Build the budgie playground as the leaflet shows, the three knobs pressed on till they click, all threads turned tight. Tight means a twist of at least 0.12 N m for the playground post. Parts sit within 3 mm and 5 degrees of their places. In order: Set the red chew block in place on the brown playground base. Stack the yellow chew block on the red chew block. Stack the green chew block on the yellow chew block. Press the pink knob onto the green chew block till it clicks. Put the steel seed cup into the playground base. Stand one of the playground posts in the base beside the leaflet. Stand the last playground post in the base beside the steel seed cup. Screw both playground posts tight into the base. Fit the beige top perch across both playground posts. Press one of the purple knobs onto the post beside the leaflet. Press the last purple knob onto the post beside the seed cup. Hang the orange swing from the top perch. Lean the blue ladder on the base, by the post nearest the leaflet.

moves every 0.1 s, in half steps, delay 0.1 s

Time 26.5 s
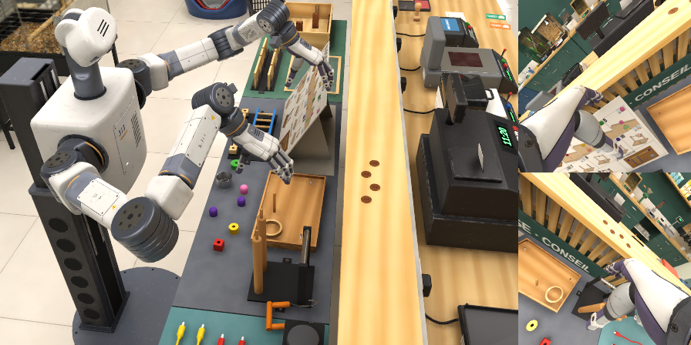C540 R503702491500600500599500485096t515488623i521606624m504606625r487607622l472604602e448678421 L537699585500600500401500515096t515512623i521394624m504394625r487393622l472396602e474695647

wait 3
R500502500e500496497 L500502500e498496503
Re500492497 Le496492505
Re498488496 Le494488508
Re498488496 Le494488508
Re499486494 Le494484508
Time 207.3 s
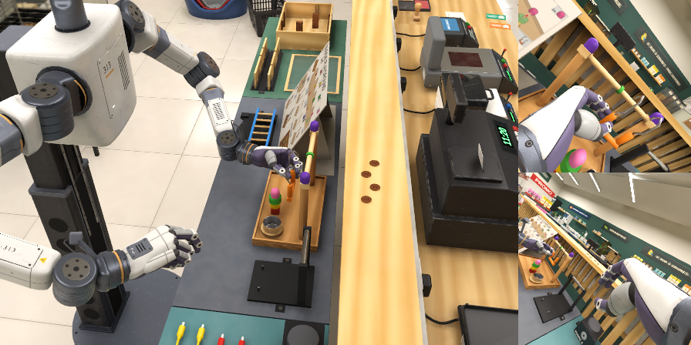C540 R465697421555576534565435540026t515526625i524567626m506568625r490540566l479539559e350649407 L523735527543509410410500457008t515465624i523442625m506442625r490458556l478458551e454712633

hold
hold
L512500497498500499500
L525498494
L533498492497498500500
L535500494497498500500
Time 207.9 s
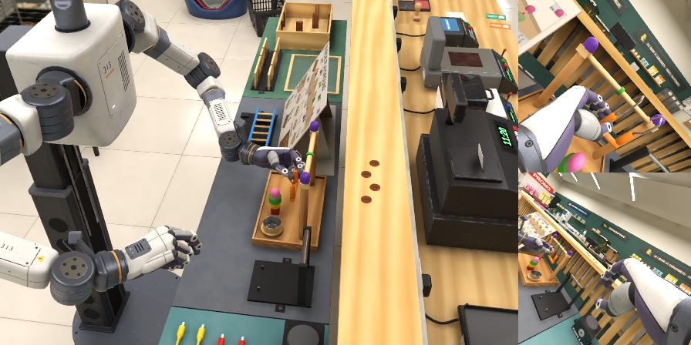C540 R465697420555576533565435540026t515526625i524567626m506568625r490540566l479539559e350649407 L525735526543508410410500457008t515465624i523442625m506442625r490458556l478458551e455712631

L532506494497498500500
L526510495e513500482
L515516496497500500500e508500486
L506522499
L500522500
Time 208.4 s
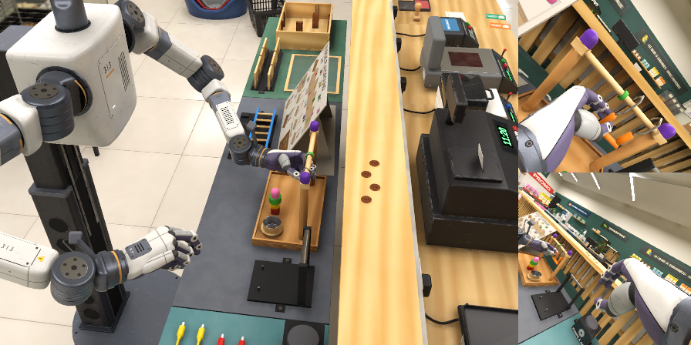C540 R465697420555576533565435540026t515526625i524567626m506568625r490540566l479539559e350648407 L533736525544506410410499456008t515465624i523442625m506442625r490458556l478458551e457712627

L499516502
L500508500
hold
hold
hold
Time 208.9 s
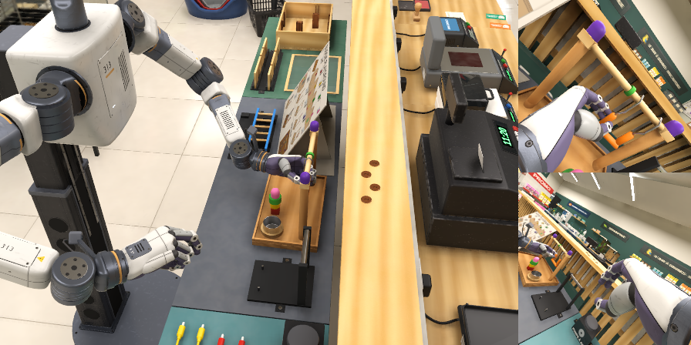C540 R465697420555576533565435540026t515526625i524567626m506568625r490540566l479539559e350648407 L533740525544506410410499456008t515465624i523442625m506442625r490458556l478458551e457713626

Lt501491497i500505498m500504498
Lt499500500i500501500m500501500
Lt500502500i500498500m500498500
Lt500504500i500496500m500496500
Lt500506500i500493500m500492500r500501502l500501501
Lt500506500i500493500r500503503l501502505
Lr500501506l500502503
Lr500501504l501502506
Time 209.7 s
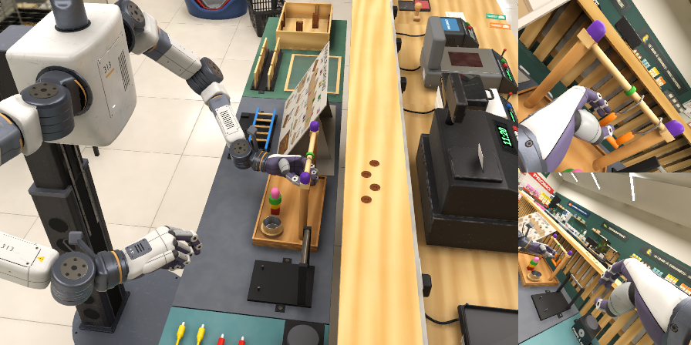C540 R465697420555576533565435540026t515526625i524567626m506568625r490540566l479539559e350648407 L533740525544506410410499456025t514473624i523433625m506433625r490460559l478460554e457713626

L498500506r500500503
L492498517r500500502l501501504
L484498531r500500502
L479496544r500500502
L478498546r500500502l500500501
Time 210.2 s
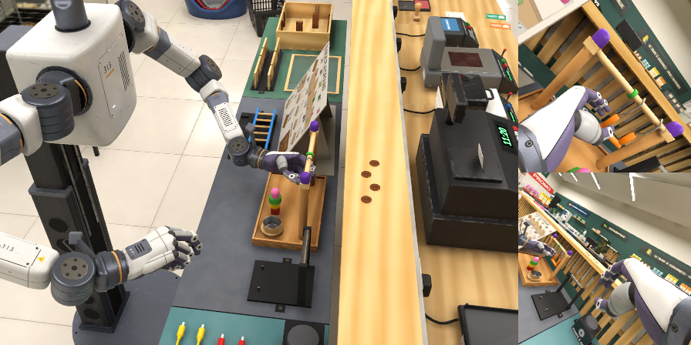C540 R465697420555576533565435540026t515526625i524567626m506568625r490540566l479539559e350648407 L531740529544506410410499456026t514474624i523433625m506433625r490460564l479461559e455713629

L485496534r500500502
L491498518501500498500
hold
hold
hold
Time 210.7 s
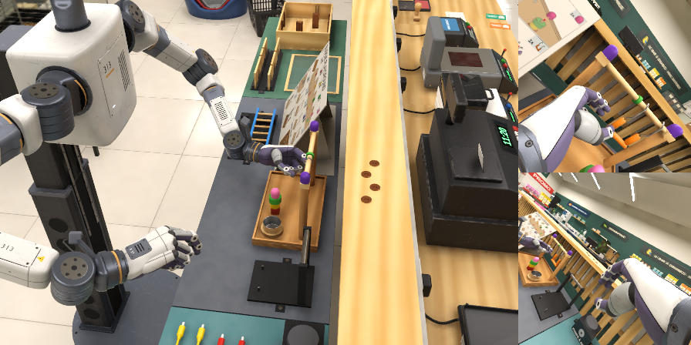C540 R465697420555576533565435540026t515526625i524567626m506568625r490540566l479539559e350648407 L528739535544506410410500456026t514474624i523433625m506433625r490460566l479461560e452711636

L500500500
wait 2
L491496518
L483490540504500498500
L477474570516502495500e484454568
L476458589528504489500e483428587
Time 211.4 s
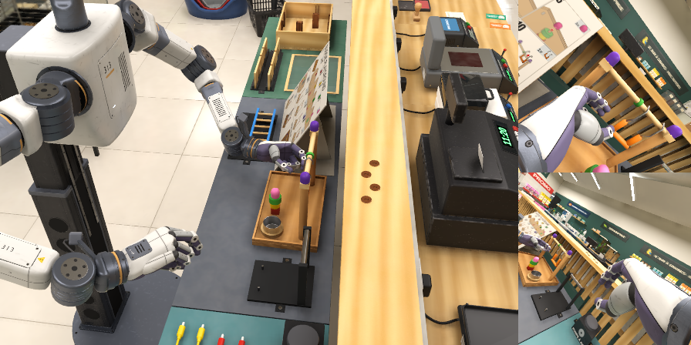C540 R465697420555576533565435540026t515526625i524567626m506568625r490540566l479539559e350648407 L526738540544508410410501456026t514474624i523433625m506433625r490460566l479461560e451709639

L477444605536506485500e474408598
L474438612540508483500e464394598
L472434614542508481500
L472436611542508481500
L474438612543508482500
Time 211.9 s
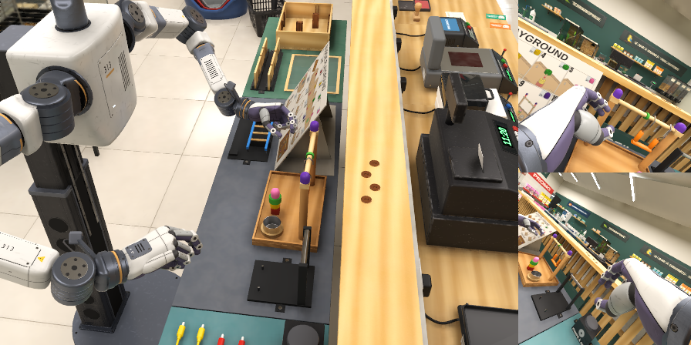C540 R465697420555576533565435540026t515526625i524567626m506568625r490540566l479539559e350648407 L519724568542532415410527466026t514474624i523433625m506433625r490460566l479461560e443686663

L474442612543508482500
L472446614543510482500
L471448616544510481500
L470452617544508481500
L469454619544508481500
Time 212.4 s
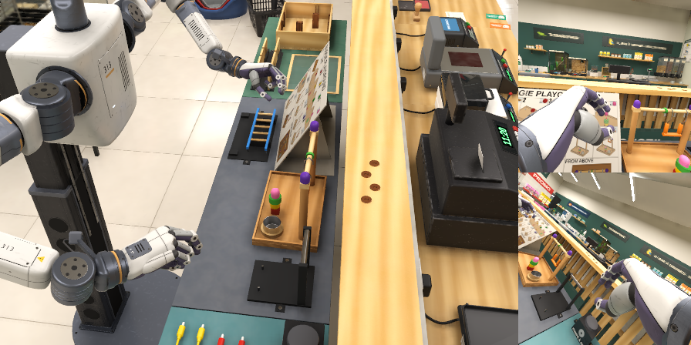C540 R465697420555576533565435540026t515526625i524567626m506568625r490540566l479539559e350648407 L511710601544558431416553491026t514474624i523433625m506433625r490460566l479461560e421648677

L469458619546508482500
L472462618546508482500e434408488
L470464620547508480500e444416481
L470468617544508481500
L471474606540508483500
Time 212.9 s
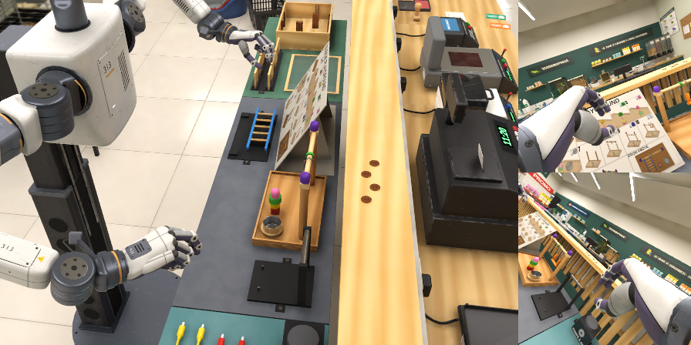C540 R465697420555576533565435540026t515526625i524567626m506568625r490540566l479539559e350648407 L504701629550573453425563517026t514474624i523433625m506433625r490460566l479461560e408628674

L476476592536508485500
L483484562526504489500
L489490542515502494500
L496496519507502498500
hold
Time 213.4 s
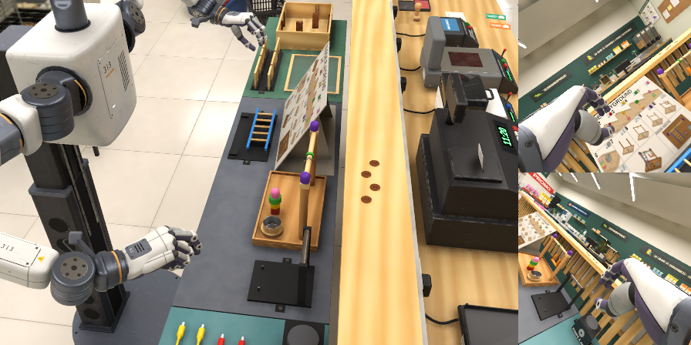C540 R465697420555576533565435540026t515526625i524567626m506568625r490540566l479539559e350648407 L499696648556577469433564536026t514474624i523433625m506433625r490460566l479461560e403617670

hold
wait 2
B500500499
B500500489
B500500473
B500500455
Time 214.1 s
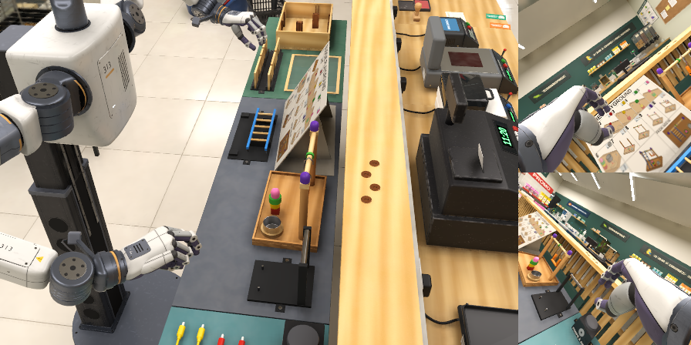C540 R464697420556576533566435539026t515526625i524567626m506568625r490540566l479539559e348648408 L500697647556577468433564537026t514474624i523433625m506433625r490460566l479461560e404617670

B500500444
B500500440
B500500445
B500500457
B500500474
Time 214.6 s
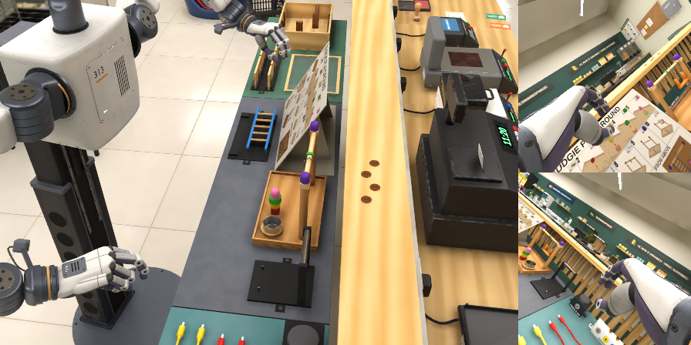C540 R439697406561576521572435526026t515526625i524567626m506568625r490540566l479539559e323648417 L519696622548577458441564550026t514474624i523433625m506433625r490460566l479461560e429617663

hold
hold
hold
hold
hold
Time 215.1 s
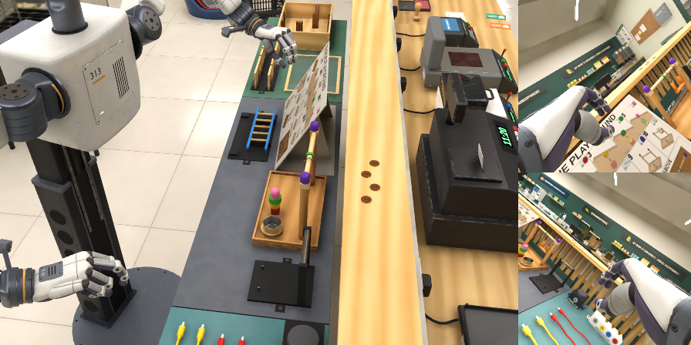C540 R433697404562576518573435522026t515526625i524567626m506568625r490540566l479539559e318648420 L523697616546577456444564552026t514474624i523433625m506433625r490460566l479461560e434617661

L495516504501496506500t501506500i501494500m500494500
L488536509503490512500t501518500i501482500m500482500
L478560516505484524500t500528500i500472500m500472500
L472578521507478530500t500523500i500478500
L468596526508474536500
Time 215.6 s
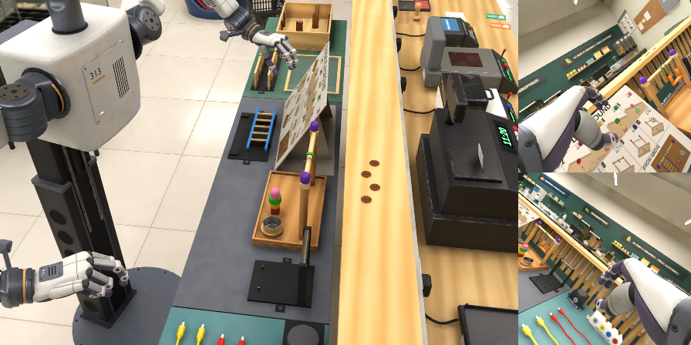C540 R433697404562576518573435522026t515526625i524567626m506568625r490540566l479539559e318648419 L519705619541583461433556549069t515495625i524410626m506411625r490460566l479461560e435617661

L465606526510472540500
L464610528512470541500
L463610530512470541500
L463610530509470542500
L466608529510470540500
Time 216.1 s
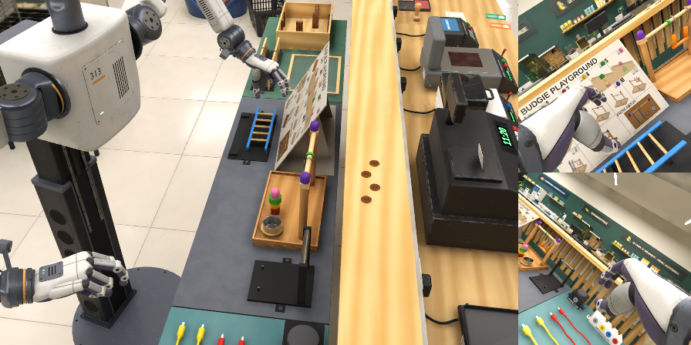C540 R433697404562576518573435522026t515526625i524567626m506568625r490540566l479539559e318648420 L509733626517596476408524531084t515503624i524404625m506404625r490460566l479461560e438624663

L470596523509476534500
L477582518507482528500
L487558510505488516500
L494538505
L497516500
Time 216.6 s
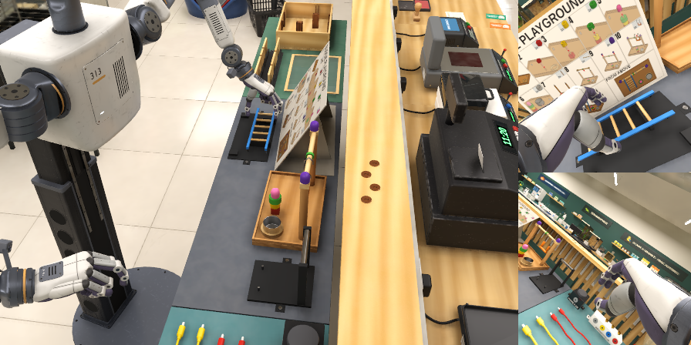C540 R433697404562576518573436522026t515526625i524567626m506568625r490540566l479539559e318648420 L503754631497598483401500516084t515503624i524404625m506404625r490460566l479461560e447634664

L499504502
hold
hold
hold
L501512498
L501524496
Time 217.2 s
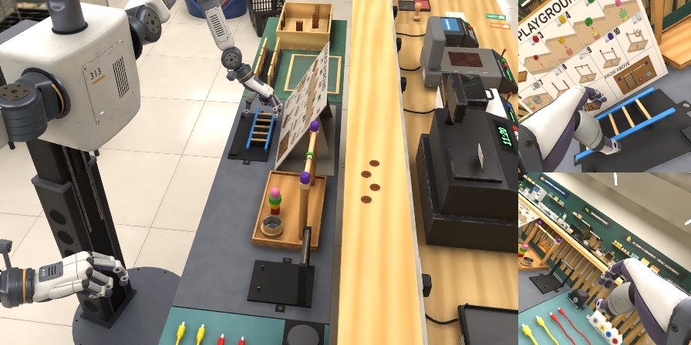C540 R433697404562576518573435522026t515526625i524567626m506568625r490540566l479539559e318648420 L503755631497599483401500516084t515503624i524404625m506404625r490460566l479461560e449636664

L499534494
L499536494
L501534496
L501528496t500493500i500507500m500506500
L498516499t500497500i500502500m500501500
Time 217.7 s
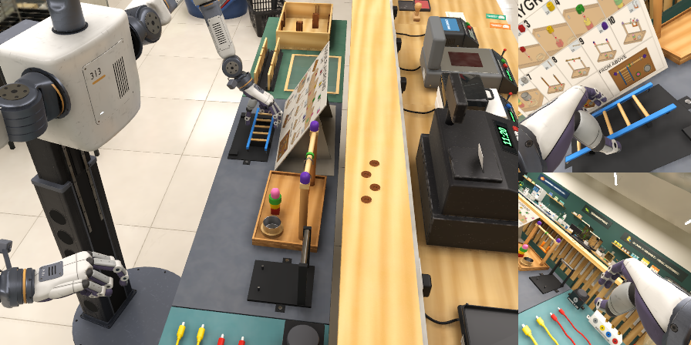C540 R433697404562576518573435522026t515526625i524567626m506568625r490540566l479539559e318648420 L503763630497599483401500516084t515503624i524404625m506404625r490460566l479461560e451642663

Lt500490501i500505501m500505500r500499499l500500499
L500500500t500494500i500506500m500505500r500500501l500499500
Li500505500r500500501
Lt500497500i500503500m500505501r500500501
Li500501500m500501500
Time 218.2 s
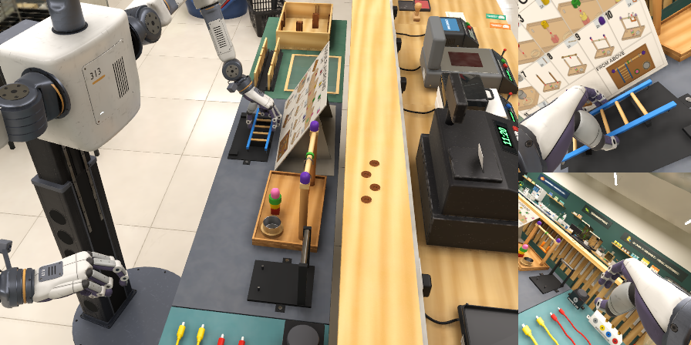C540 R433697404562576518573435522026t515526625i524567626m506568625r490540566l479539559e318648420 L502765629497599483401500516068t515495624i524412625m506411625r490460566l478460560e452644663

Lt500489500i499505500m500504500r500500498l501500498
Lt501481499i499509500m500508499r500500497
Lt501479499i499510500m500510499l501500497
L500496500t501479498i499512500m500511499r500500497
L500484500r500500497l500500498
L498468496498498499500r500500497l500500498
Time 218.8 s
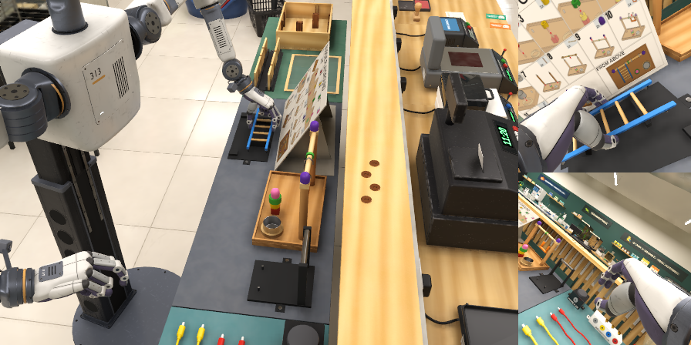C540 R433697404562576518573435522026t515526625i524567626m506568625r490540566l479539559e318648420 L503765629497599483401500516065t515492625i524412625m506412625r490460563l479460557e452644663

L491456478491488496500t501479498r500500497l500500498
L482450457483476490500
L472456434474466481500r500499497l500499498
L467466420470458477500
L465472414465454476500
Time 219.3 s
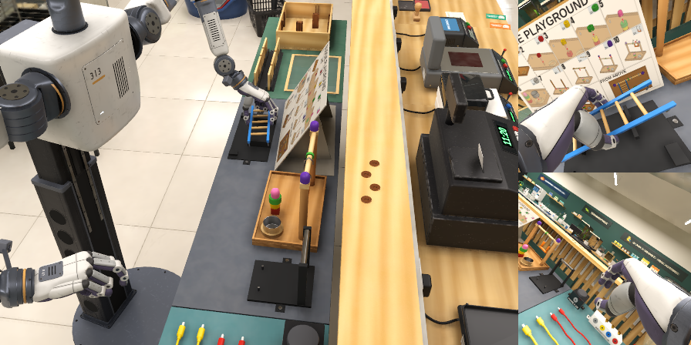C540 R433697404562576518573435522026t515526625i524567626m506568625r490540566l479539559e318648419 L499754619511595471401511497065t515492625i523413626m506413625r490460559l479460553e450639663

L467472410465454476500r499499498l500499498
L474472411467454478500
L483472410467454478500
L494474408468454476500r500498499
L503474405466454475500
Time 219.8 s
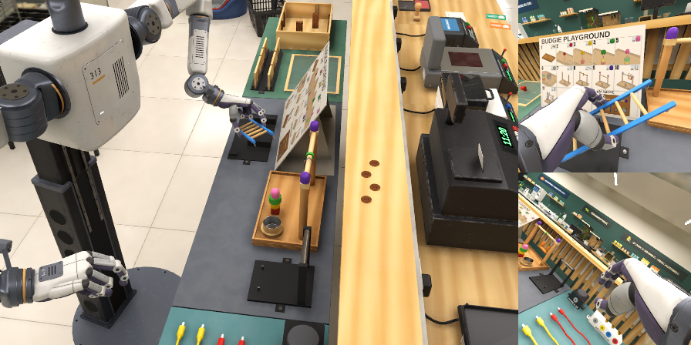C540 R433697404562576518573435522026t515526625i524567626m506568625r490540566l479539559e318648420 L494747598541581457412521457065t515492625i523413626m506413625r490459556l478458551e455654663

L517472403466454475500
L530472400466454475500e541650418
L542472394468454476500e531652401
L553472389468454476500e505656389
L556474392467454478500e474656378
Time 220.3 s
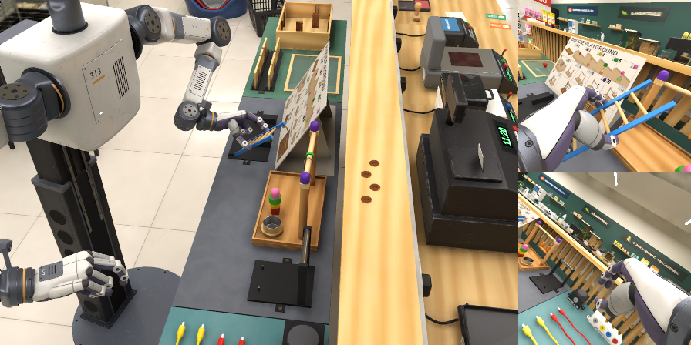C540 R433697404562576518573436522026t515526625i524567626m506568625r490540566l479539559e318648420 L502738570576553461446518418065t515492625i523413626m506413625r490457556l478458551e464699641

L556476395465454476500e456646362
L549482407471460478500e452618360
L541494421476466482500e457588371
L526510452486480489500e465552416
L511520478495492494500e473526462
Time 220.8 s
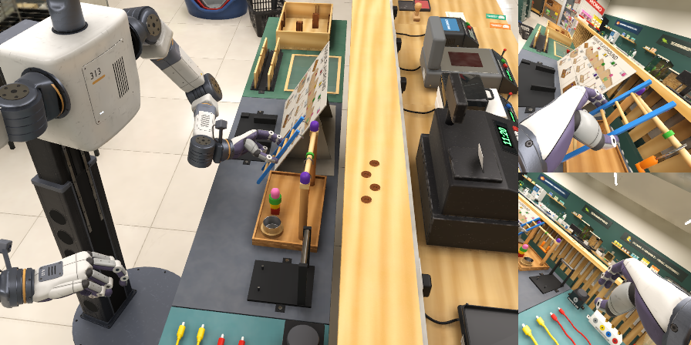C540 R433697404562576518573436522026t515526625i524567626m506568625r490540566l479539559e318648420 L515733547593531482480501402065t515492625i523413626m506413625r490457556l478458551e454726609

L502516497
L499508502
hold
hold
hold
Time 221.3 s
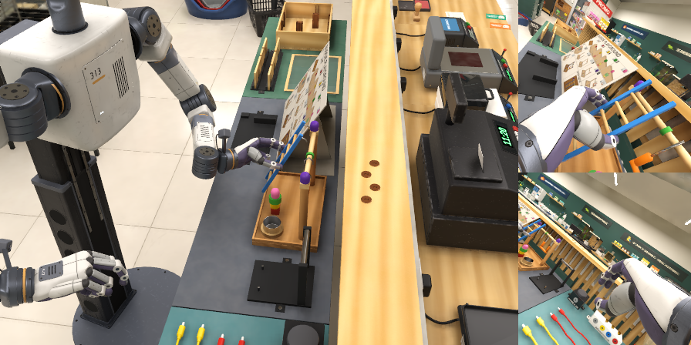C540 R433697404562576518573435522026t515526625i524567626m506568625r490540566l479539559e318648420 L515736546594529483482501402065t515492625i523413626m506413625r490457556l478458551e452727608

L514502495e492506491
L525506494499500502500e484510485
L526512492e483512482
L520518493e485510486
L514524495e483508490
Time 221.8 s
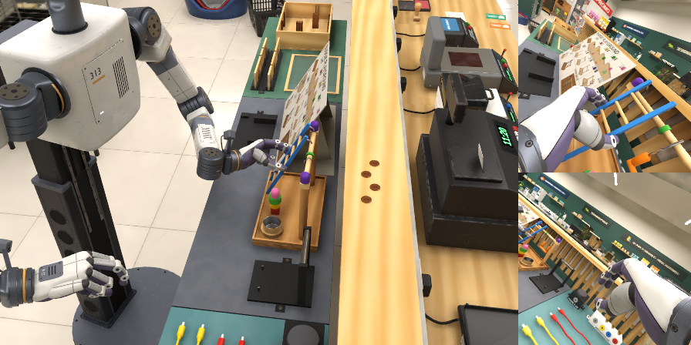C540 R433697404562576518573435522026t515526625i524567626m506568625r490540566l479539559e318648420 L520737545594529483482500402065t515492625i523413626m506413625r490457556l478458551e449729605

L504524498e480508493
L500520500e479508494
L500516500e481508496
L500508500e487504498
hold
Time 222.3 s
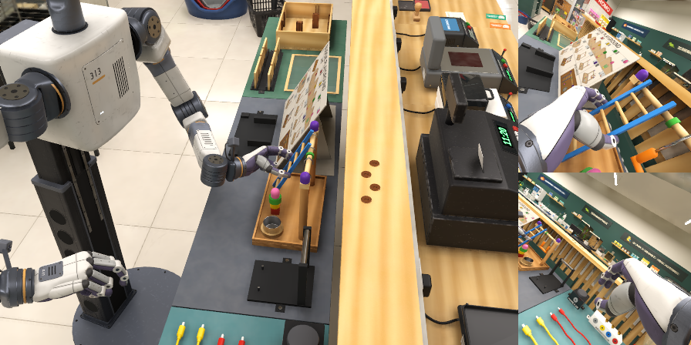C540 R433697404562576518573435522026t515526625i524567626m506568625r490540566l479539559e318648420 L521742545594529483482500402065t515492625i523413626m506413625r490457556l478458551e445731604

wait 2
Lt500489500i500505500m500505499
Lt499500500i500501500m500501500
Lt500502500i500498500m500498500
Lt500504500i500496500m500496500
Lt501508500i500491500m500491500r500501502l500501501
